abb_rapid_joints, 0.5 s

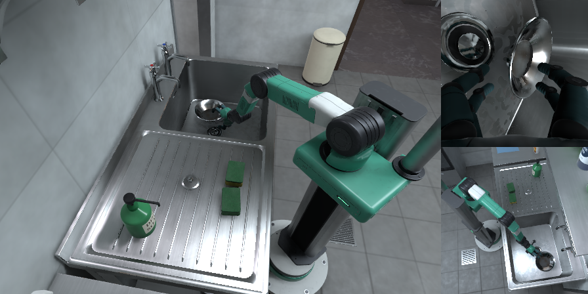R joints 93 95 65 -5 -29 2, 28 -708 70, 0 -75 -66, 0 -66 75, 76, tips 19 -47 146, 18 45 146, -18 45 146, -18 -45 146. Torso joints 910. Camera 691 207 1139, -38 -52 -76, -81 58 1
MoveAbsJ [93.4,95.5,64.9,-4.6,-28.9,2.1], vmax, fine, tool0;
g_MoveTo 76.0;
Set_thumb [18.5,-47.1,146.4];
Set_index [18.4,45.0,146.4];
Set_middle [-18.4,45.5,146.3];
Set_ring [-18.4,-45.3,146.4];
Set_torso [909.6];

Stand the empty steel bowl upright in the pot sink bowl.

MoveAbsJ [93.6,76.5,86.0,-4.6,-26.1,2.4], vmax, fine, tool0;
g_MoveTo 75.7;
Set_thumb [18.5,-46.6,146.4];
Set_index [18.4,45.8,146.2];
Set_middle [-18.4,45.7,146.1];
Set_ring [-18.4,-45.0,145.9];
